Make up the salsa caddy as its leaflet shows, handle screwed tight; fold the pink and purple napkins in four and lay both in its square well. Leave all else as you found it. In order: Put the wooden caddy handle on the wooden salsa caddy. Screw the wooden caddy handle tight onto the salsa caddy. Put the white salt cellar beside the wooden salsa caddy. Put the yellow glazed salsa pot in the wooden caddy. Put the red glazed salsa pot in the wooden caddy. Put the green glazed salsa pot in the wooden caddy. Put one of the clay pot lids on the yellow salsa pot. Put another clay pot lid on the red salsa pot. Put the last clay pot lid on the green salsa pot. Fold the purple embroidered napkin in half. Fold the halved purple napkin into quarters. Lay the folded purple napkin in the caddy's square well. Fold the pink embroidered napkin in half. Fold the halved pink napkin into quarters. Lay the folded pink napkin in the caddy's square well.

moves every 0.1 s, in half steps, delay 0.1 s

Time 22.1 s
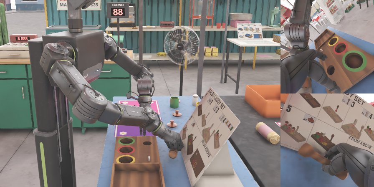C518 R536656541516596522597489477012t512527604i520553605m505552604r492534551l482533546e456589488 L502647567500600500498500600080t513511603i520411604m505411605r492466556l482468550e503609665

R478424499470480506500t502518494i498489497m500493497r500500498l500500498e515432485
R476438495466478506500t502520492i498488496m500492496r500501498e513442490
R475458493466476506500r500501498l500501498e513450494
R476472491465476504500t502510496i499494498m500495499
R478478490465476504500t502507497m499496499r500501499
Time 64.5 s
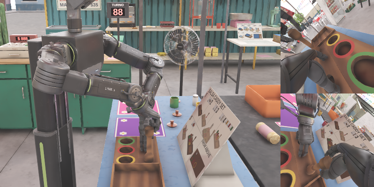C518 R507628522499600498579502562039t510513604i520565605m505565605r492534551l482533545e432559470 L503659554501600498498503600080t513508603i520411604m505410605r491466555l482467550e518592647

R504496500504372498500t502500500
R503498503504362500500l500500501e580522528
R502498506504354500500t502500500r500500502l500500501 Lt503499500
R502498504503374501500l500500501e593502543
R502498504503418501500r500500502l500500501
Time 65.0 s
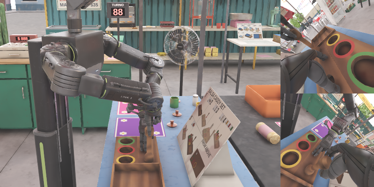C518 R508628522500600499497501600039t512513604i520565605m506565605r492533553l482533547e444563474 L503659554501600497498503600080t513508602i520411604m505410605r491466555l482467550e518592647

R500498500l500500501
Rr500500501l500499503
R499500498498496501500
hold
Lm498503502
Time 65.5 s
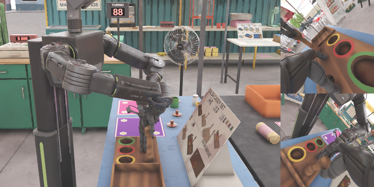C518 R508628522500600500472500596039t512513604i520565605m506565605r492533555l482532550e451562478 L503659554501600497498503600080t513508602i520411604m505410605r491466555l482467550e518593647

Lt502499500
Rt500501500i500499500m500499500
Rt500505500i500495500m500495500
R499500498500502500500
R499500498500534500500i500495500m500496500
R500502500500578500500t501505500i500498500
